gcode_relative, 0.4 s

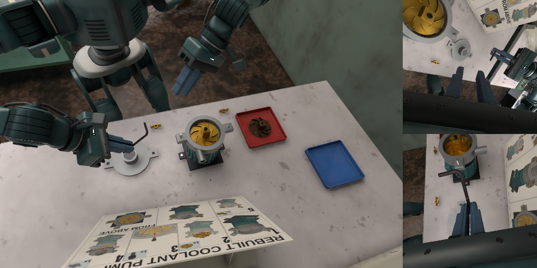R 467 -176 194, 20 60 -77, 95 -30 1, 4. L 450 4 273, 0 -64 -77, 1 -77 64, 24. Base. Camera 756 -215 705, -35 36 -86, 62 78 7

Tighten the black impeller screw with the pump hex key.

T1 G91 G1 X-8.2 Y80.2 Z8.3 A7.6 B-1.9 C13.8 S0.0
